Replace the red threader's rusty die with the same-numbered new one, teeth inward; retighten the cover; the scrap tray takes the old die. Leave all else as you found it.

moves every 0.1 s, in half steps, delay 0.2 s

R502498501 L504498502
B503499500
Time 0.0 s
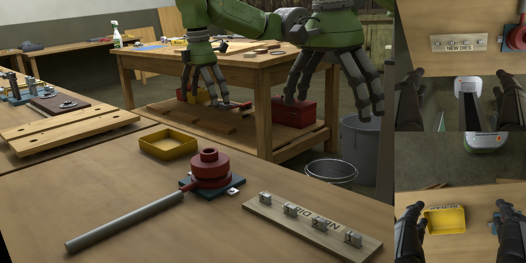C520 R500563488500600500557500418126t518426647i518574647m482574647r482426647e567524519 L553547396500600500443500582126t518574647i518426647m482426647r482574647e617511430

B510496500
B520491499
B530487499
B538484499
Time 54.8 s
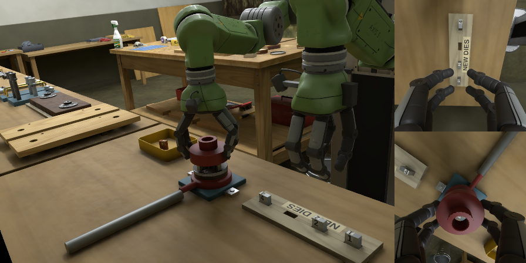C520 R500577430501600500403501526070t519457646i518543646m482543646r482457646e543521494 L544566378500600501578500562023t518519646i518480646m482481647r482519647e598531427

hold
hold
hold
R504506502499500502500
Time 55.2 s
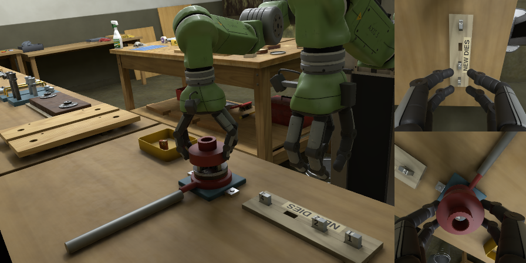C520 R500578430501600500403501526070t519457646i518543646m482543646r482457646e542521494 L544566378500600501578500562023t518519646i518480646m482481647r482519647e597531427

R504514502501500503500
R504516502
R502514501
R501512503
R501510503
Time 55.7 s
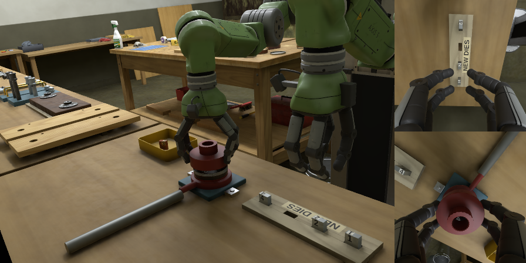C520 R500580430500600500403500526070t519457646i518543646m482543646r482457646e543522494 L544566378500600501578500562023t518519646i518480646m482481647r482519647e598531427

Ri501441475m501441474r501559475
Ri501441475m501441474r501559475
Ri501441475m501441474r501559475
Ri501441474m501441474r501559475
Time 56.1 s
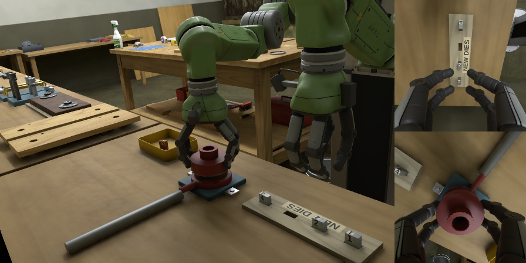C520 R500583430500600500403500526070t519457646i518543646m482543646r482457646e543523494 L544566378500600501578500562023t518519646i518480646m482481647r482519647e598531427

R501500503500508500500i501441475m501441474r501559475
R501500503500548500500i501441475m501441474r501559475
R501500503500594500500i501441475m501441474r501559475
R501500503499616502500i501441475m501441474r501559475
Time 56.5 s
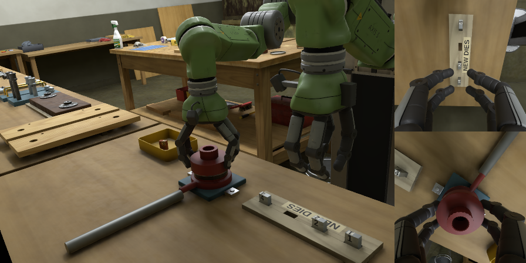C520 R500583430500600500405500532070t519457646i518543646m482543646r482457646e543523494 L544566378500600501578500562023t518519646i518480646m482481647r482519647e597531427

R501500503499620502500i501441474m501441474r501559475
R501500503500620500500i502441474m501441474r502559475
R501500503498620499500i502441474m502441474r502559475
R501500503500620500500i502441475m502441474r502559475
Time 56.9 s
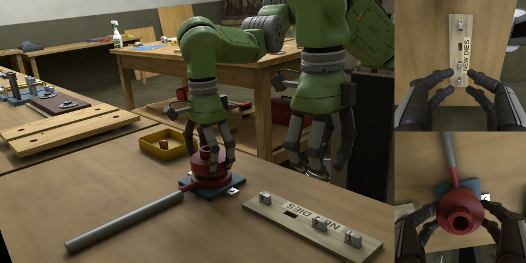C520 R500583430499600500462500592070t519457646i518543646m482543646r482457646e543526494 L544566378500600501578500562023t518519646i518480646m482481647r482519647e597531427

R501500503500620500500i502441475m502441474r502559475
R501500503499620502500i502441475m502441474r502559475
R501500503499620502500i502441475m502441474r502559475
R501500503498620499500i502441475m502441474r502559475
